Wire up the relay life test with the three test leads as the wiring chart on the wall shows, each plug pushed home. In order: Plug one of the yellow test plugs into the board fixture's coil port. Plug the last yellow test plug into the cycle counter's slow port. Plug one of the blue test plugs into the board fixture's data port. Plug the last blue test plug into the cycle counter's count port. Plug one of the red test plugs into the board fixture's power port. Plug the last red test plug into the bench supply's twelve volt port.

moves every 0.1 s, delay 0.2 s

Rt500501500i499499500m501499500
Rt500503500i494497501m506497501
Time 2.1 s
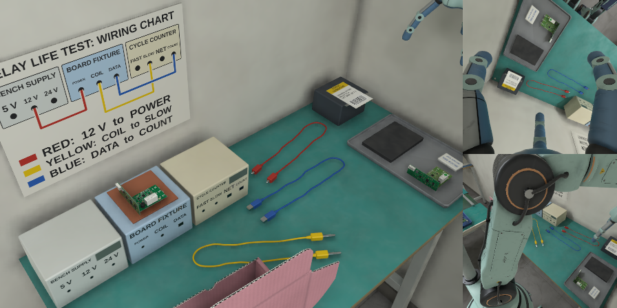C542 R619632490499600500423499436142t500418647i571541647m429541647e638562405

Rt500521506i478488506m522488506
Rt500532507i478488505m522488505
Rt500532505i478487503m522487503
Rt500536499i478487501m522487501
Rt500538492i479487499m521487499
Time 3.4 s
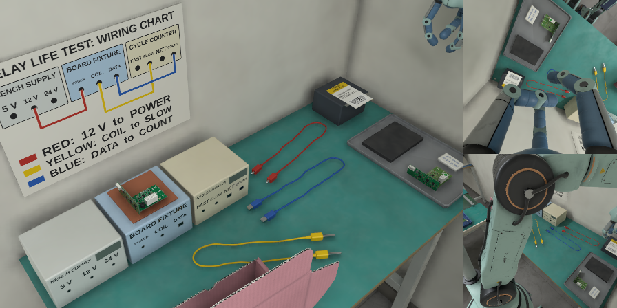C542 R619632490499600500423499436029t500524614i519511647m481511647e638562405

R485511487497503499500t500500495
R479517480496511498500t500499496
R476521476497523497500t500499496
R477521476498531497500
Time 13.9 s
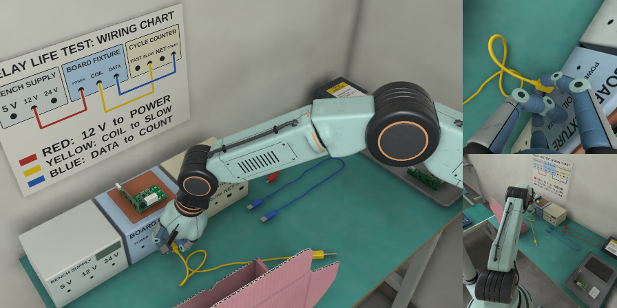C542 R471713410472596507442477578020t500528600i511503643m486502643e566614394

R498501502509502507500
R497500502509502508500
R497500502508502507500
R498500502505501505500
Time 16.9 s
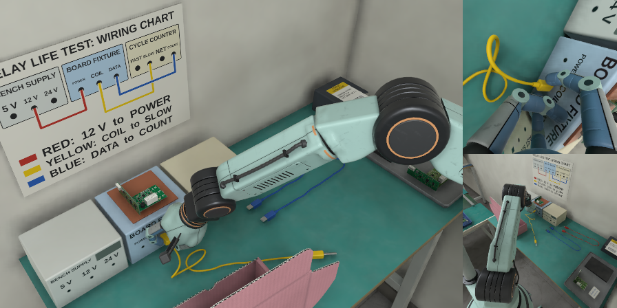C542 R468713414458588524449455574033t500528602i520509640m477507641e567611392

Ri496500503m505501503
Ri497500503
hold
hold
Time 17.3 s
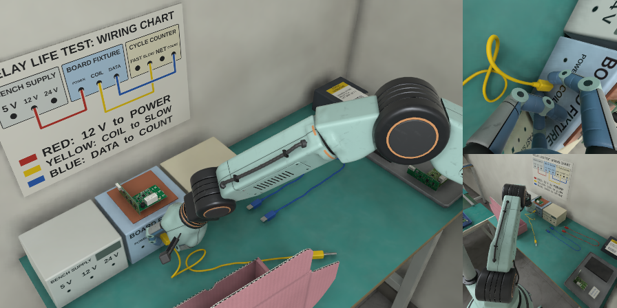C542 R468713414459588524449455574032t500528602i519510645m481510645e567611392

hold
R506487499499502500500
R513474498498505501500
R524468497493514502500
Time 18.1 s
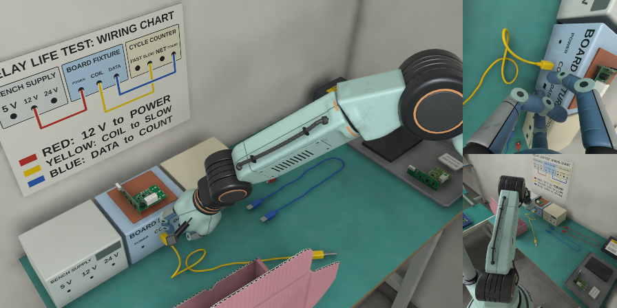C542 R479700413462590523471465589031t500528602i518510647m482511646e577594392

R542499498486531498500
R542500498487531497500
R542500499488532497500
R541500499489532497500
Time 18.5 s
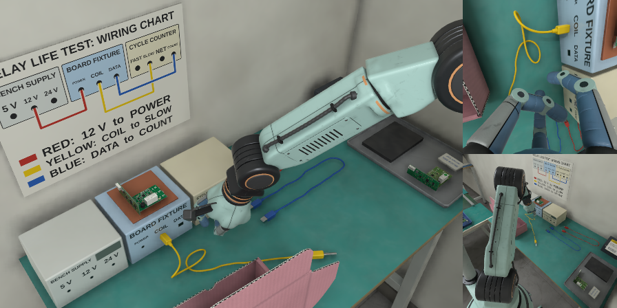C542 R498698411473594518514485598031t500528602i518511647m482511646e585585393

R541501499489532496500
R541501499490533496500
R539500500492533496500
R539500500492532496500
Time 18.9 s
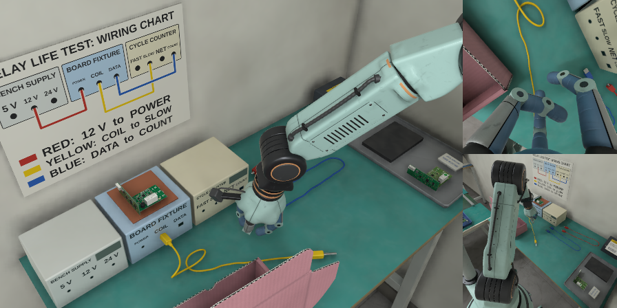C542 R516698410484598513558499581031t500528603i518511647m482511646e592579394

R540502500492533495500
R540504500494532494500
R538506500495530494500
R531511500496524493500
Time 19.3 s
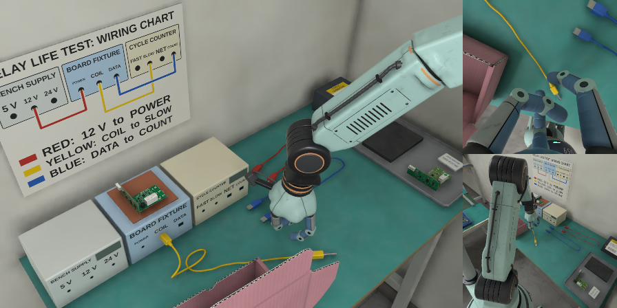C542 R533699410495600507590502544031t500528602i518511647m482511646e598574395

R521514501497517494500
R510510501498508496500
R503504500
hold
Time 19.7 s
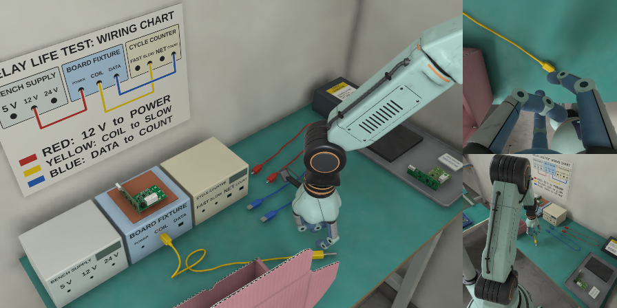C542 R545704410505600501599495513031t500528603i518511647m482511646e598575397

hold
R499515503500496500500
R499529505500493500500
R499532504500495500500
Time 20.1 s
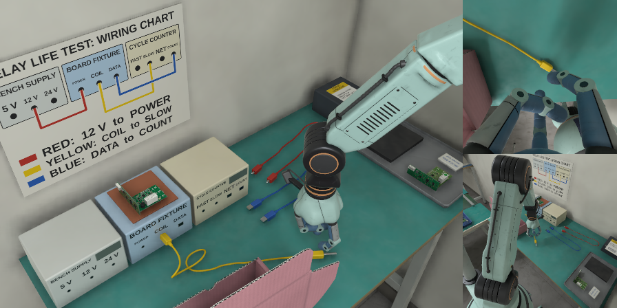C542 R546706410505600501599495515031t500528602i518511647m482511646e597577398

R500526502
R501519501
R501512500
R501508500
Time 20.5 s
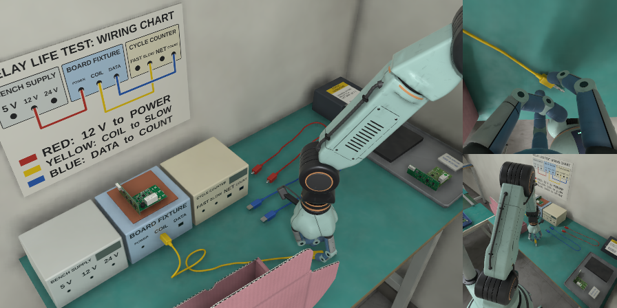C542 R546718412506600501598494519031t500528602i518511647m482511646e590583401

R500504500
hold
R500500500
hold
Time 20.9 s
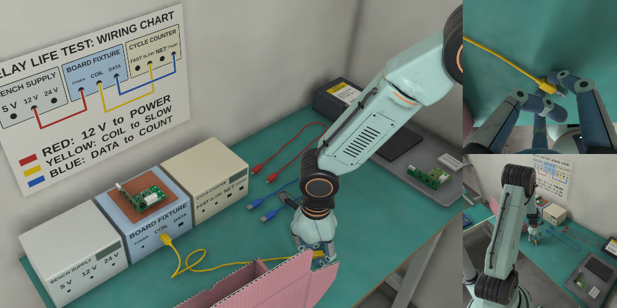C542 R546720412505600501598494519031t500528603i518511647m482511646e589584401

hold
Ri487492497m513492497
Ri482489490m518490490
Ri482490489m518490489
Ri481493488m519492488
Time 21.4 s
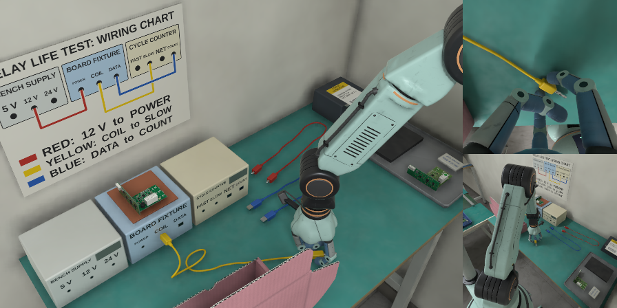C542 R546720412505600501598495519024t500528602i514507646m486507645e589584401

Ri478498488m520496488
Ri477501488m522499488
hold
Rt500500499
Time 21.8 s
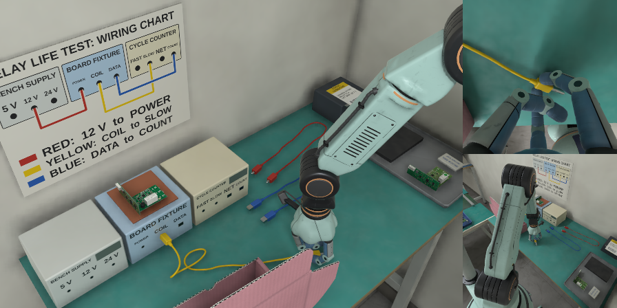C542 R546720412505600501598495519020t500528603i513501643m488502643e589584401

hold
hold
hold
R499489500501499502500
R496477501501496504500
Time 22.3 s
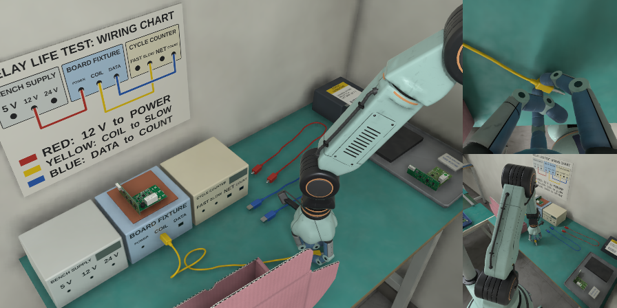C542 R546720412505600501598495519020t500528602i512502643m488503643e589584401

R489472502501486504500
R483475503502475503500
R478483504502469502500
R476491504501469500500
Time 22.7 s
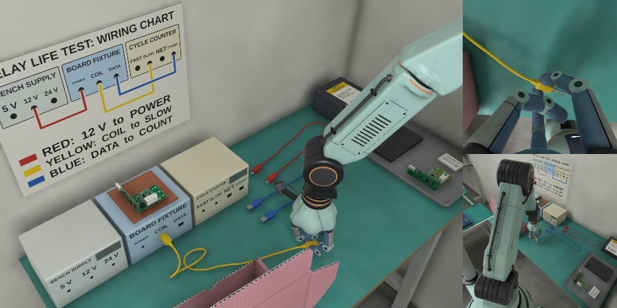C542 R541710413499600504592499539020t500528602i512502643m488503643e594578399

R475495505501468499500
R475498506502468500500
R475499506502469500500
R475499506502468499500
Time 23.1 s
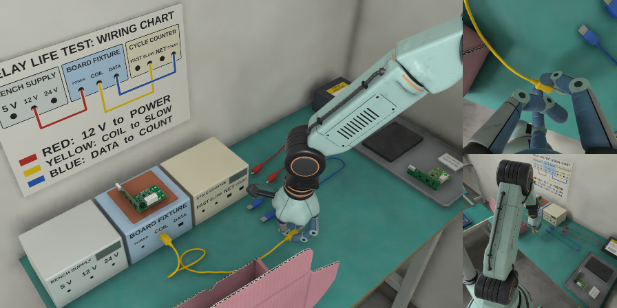C542 R531707415497600505564498577020t500528602i512502643m487503643e591581399

R475499507502468499500
R475500507502469499500
R475501507502469499500
R475501507503468500500
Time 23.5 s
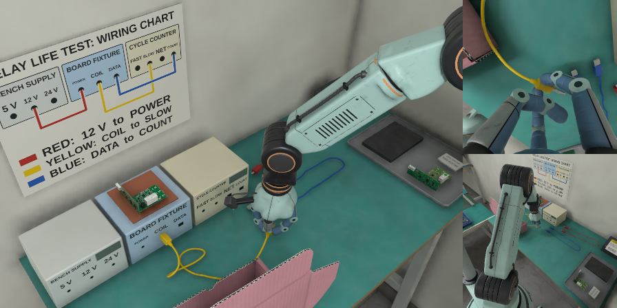C542 R520707418496600506521495598020t500528602i512502643m487503643e586586399

R476502508503468500500
R476502508502469499500
R475505510503468498500
R476508511503470498500
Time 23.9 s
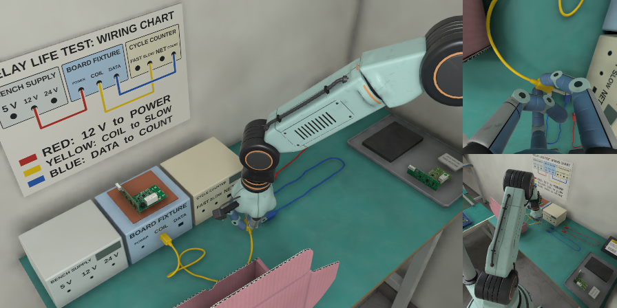C542 R509707421494600507473492596020t500528602i512502643m487503643e581593400

R480512510502477499500
R486514509501485499500
R493509506501492500500
hold
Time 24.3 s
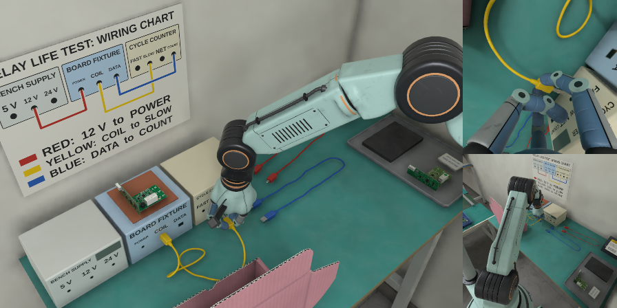C542 R500712425494600508442490581020t500528602i512502643m487503643e575602402

hold
hold
R501498504499501499500
R502496509498501498500
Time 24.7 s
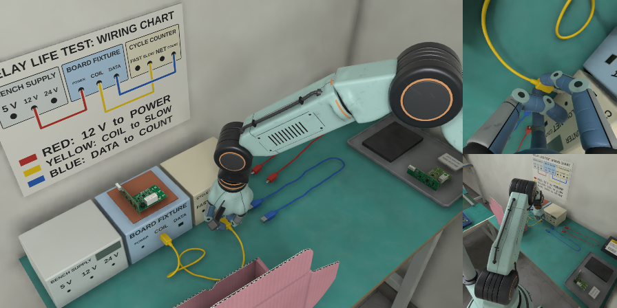C542 R500713426493599508440489579020t500528602i512502643m487503643e575603402

R503494511497500498500
R504495510497501498500
R502499509
R500504507
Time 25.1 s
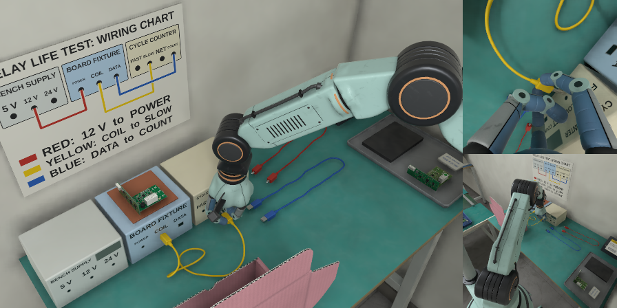C542 R501711430496600505441494580020t500528602i512502643m487503643e575603405

R499505506
R499504505
R500503504
R500502503
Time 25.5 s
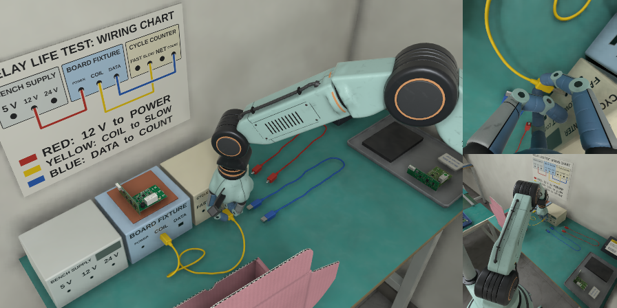C542 R501712433497600504441495580020t500528602i512502643m487503643e574605407

R500501502
R499500502
R497500503
R496499503
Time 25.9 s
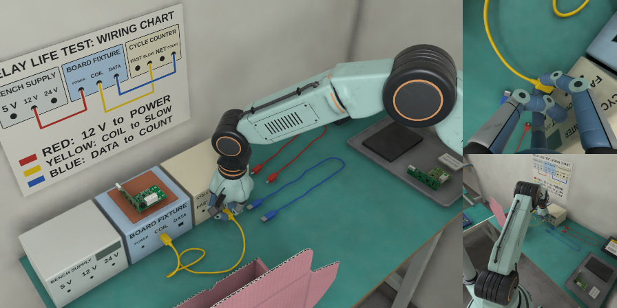C542 R501713433497600504441495580020t500528602i512502643m488503643e574606407

hold
hold
hold
R501500499
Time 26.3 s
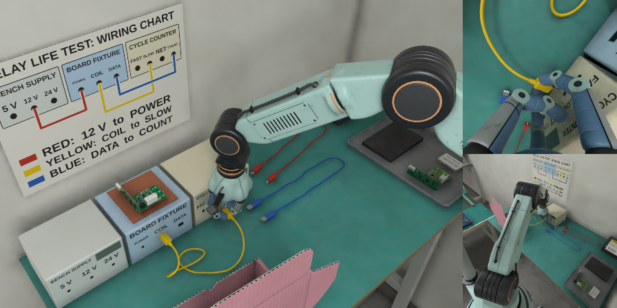C542 R500712433497600504441495580019t500528602i512500643m487501642e574607407

R504500496
R503498493
R501495492
R500495495
hold
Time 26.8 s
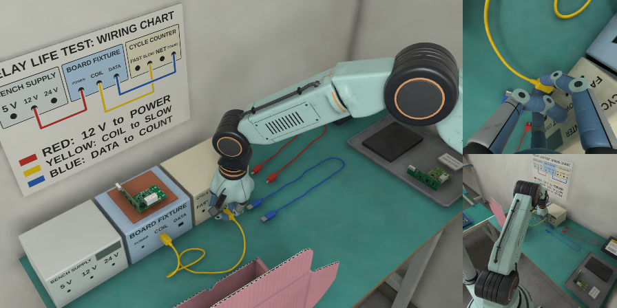C542 R501712432497600504441494580020t500528602i512502643m487503643e575604406

hold
R501501499503497502500
R501501499505495504500
R500502501504497503500
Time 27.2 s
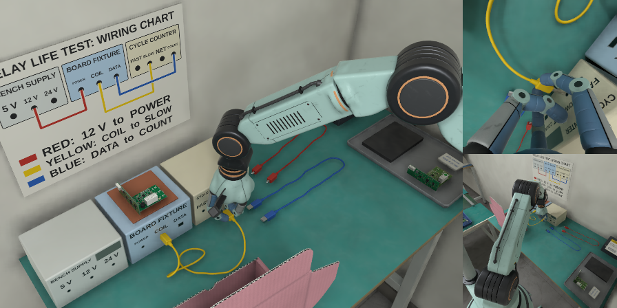C542 R501711431496600505440494580020t500528602i512502643m487503643e575603405

R499504505
R499505507
R500504506
R500502503
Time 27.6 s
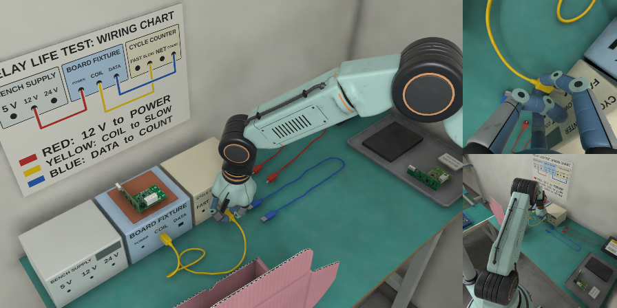C542 R501712432493599509438488577020t500528602i512502643m487503643e576603405

R500501502
R499501502
R498500502
R497499503
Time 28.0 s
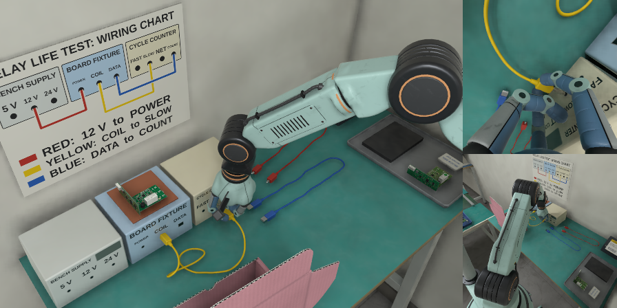C542 R501713433493599509438488577020t500528602i512502643m487503643e575603406

R498499502
hold
hold
hold
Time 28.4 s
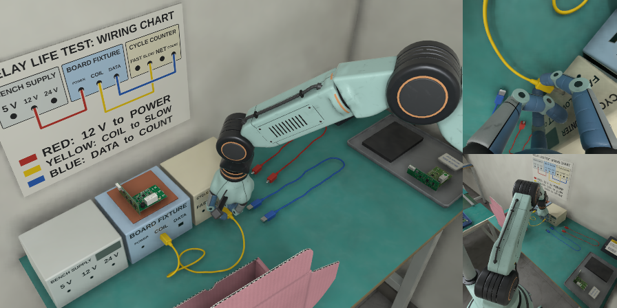C542 R500713434493599509438488577020t500528602i512502643m488503643e575604406

hold
R499501501505500505500
R499501502511500509500
R499500502513500510500
R498500502513500510500
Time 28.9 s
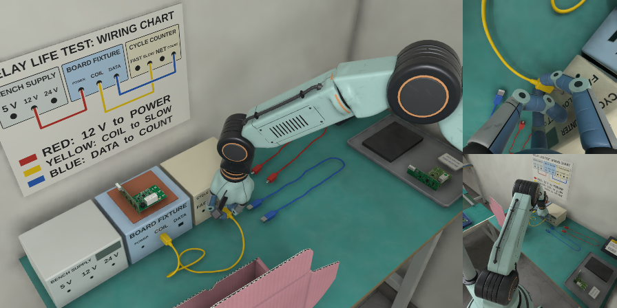C542 R500713435488598515439481577020t500528602i512502643m488503643e576601404

R497500503513500511500
R497500502512500510500
R497500501507499507500
R497500502
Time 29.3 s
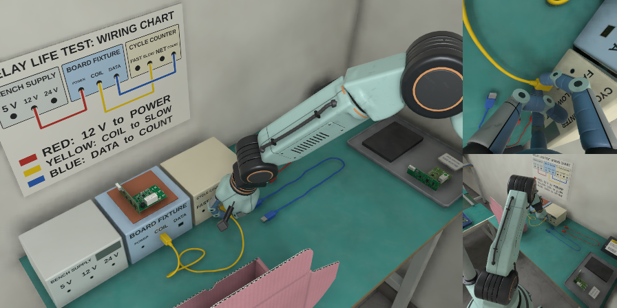C542 R499713436474591533443458571019t500528602i512501643m488502643e578597401

R497500503
R497500504
R496500505
R496500506
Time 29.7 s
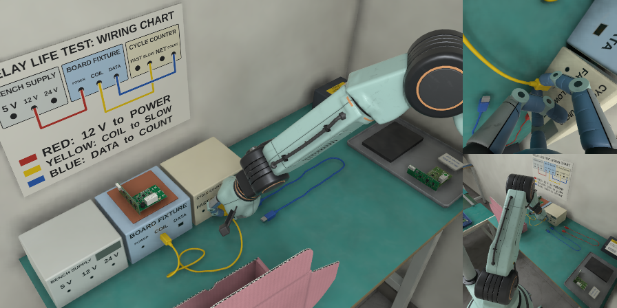C542 R498713437470588537445453569019t500528602i512501643m487502642e578597401

R495500508
R494500508
R493500508
R494501509
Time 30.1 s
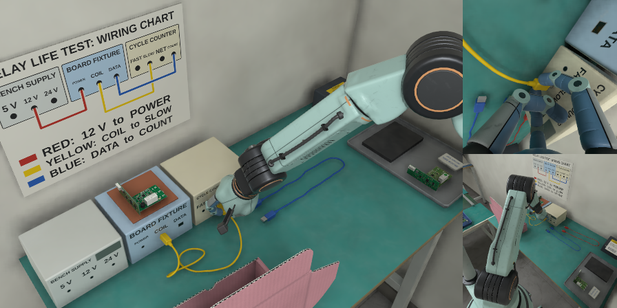C542 R497713438470588537444453568019t500528602i512498641m487499641e577598402

R494501508
R494501508
hold
R497501504
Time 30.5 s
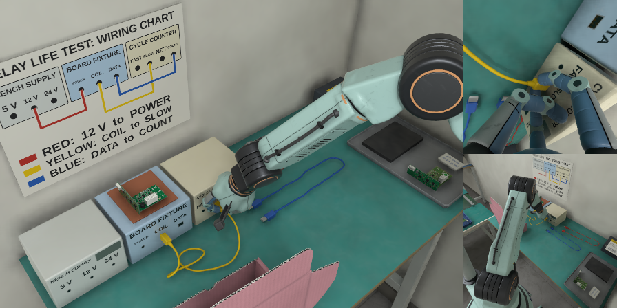C542 R495713440470588537445453569020t500528602i512498641m487498641e577599402

R502501498
R506501493
R505501494
hold
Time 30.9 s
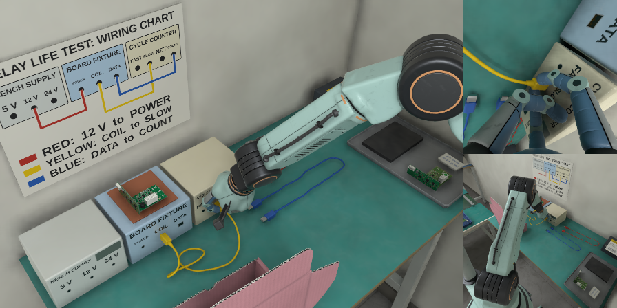C542 R496713440470588537445452568019t500528602i512499642m487500642e577598402

hold
hold
Ri509505499m491505499
Rt500500501
Ri509504498m491505498
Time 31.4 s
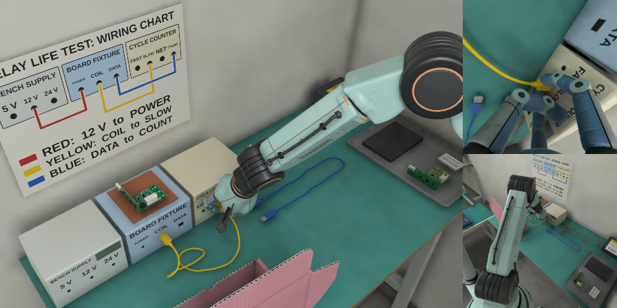C542 R497713439470588537445453568022t500528602i513505643m486505643e577598402

Ri509505500m492504500
Ri502503503m499502503
Rt500500499i498501504m504500504
Rt500500498i495500503
